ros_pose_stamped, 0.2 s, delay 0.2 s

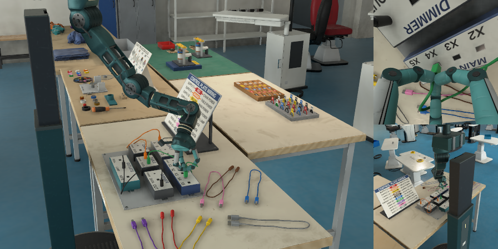R 387 -381 899, 4 -16 -99, 85 53 -5, 1, tips 0 -10 138, 6 3 134, -8 5 139. Base. Camera -121 -1898 1744, 30 88 -37, 95 -32 0
pose: {position: {x: 0.3866, y: -0.3809, z: 0.8986}, orientation: {x: 0.482, y: 0.872, z: -0.061, w: 0.056}}
gripper: {position: 0.0010}
thumb: {thumb_x: 0.0000, thumb_y: -0.0103, thumb_z: 0.1377}
index: {index_x: 0.0059, index_y: 0.0034, index_z: 0.1338}
middle: {middle_x: -0.0081, middle_y: 0.0047, middle_z: 0.1390}
base: {forward: 0.0000, left: 0.0000, turn_left: 0.000}

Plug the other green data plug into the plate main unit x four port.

pose: {position: {x: 0.3829, y: -0.3767, z: 0.8903}, orientation: {x: 0.486, y: 0.874, z: 0.001, w: -0.005}}
gripper: {position: 0.0014}
thumb: {thumb_x: 0.0000, thumb_y: 0.0047, thumb_z: 0.1258}
index: {index_x: -0.0072, index_y: -0.0037, index_z: 0.1227}
middle: {middle_x: 0.0130, middle_y: -0.0074, middle_z: 0.1190}
base: {forward: 0.0000, left: 0.0000, turn_left: 0.001}
